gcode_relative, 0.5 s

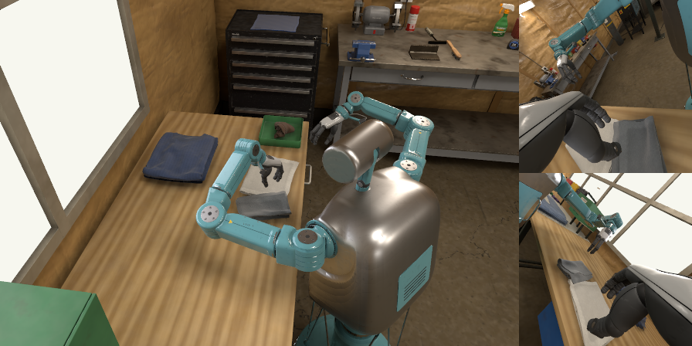R 517 -300 1002, 9 33 -94, 25 91 34, 51, tips 15 14 124, 21 80 126, 4 80 125. L 478 22 987, 0 0 -100, 0 100 0, 39, tips 15 -20 124, 21 -74 125, 4 -74 125. Base. Camera -347 816 1979, 58 -51 -64, -66 -75 1

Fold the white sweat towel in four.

T1 G91 G1 X0.0 Y0.0 Z0.0 A0.0 B0.0 C0.0 S51.5
T2 G91 G1 X0.0 Y0.0 Z0.0 A0.0 B0.0 C0.0 S38.8
M100 (base) 34.5 -125.1 11.1
